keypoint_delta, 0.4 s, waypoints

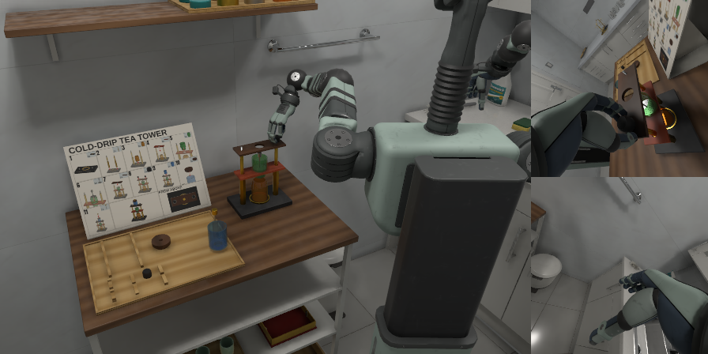R 613 452 1179, 0 100 0, 1 0 100, 81, tips 13 -10 103, 18 89 104, 3 90 105, -11 90 102. L 42 630 1295, -1 100 0, 55 0 84, 29, tips 13 -18 105, 20 -60 106, 5 -60 105, -8 -34 55. Base. Camera 879, 0 52 85, 100 0 0

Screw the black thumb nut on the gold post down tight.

R499500500 L500498500488501498509500497t500500500i500500500m500501500r500500499 B500500500
